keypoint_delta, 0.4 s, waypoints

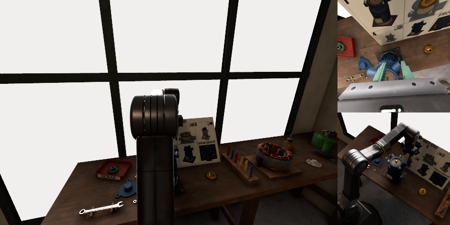R 14 351 662, -1 100 0, 100 1 5, 40. Base. Camera 1350, 0 30 95, 100 0 0

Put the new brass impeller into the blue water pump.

R655546489502501500502500498
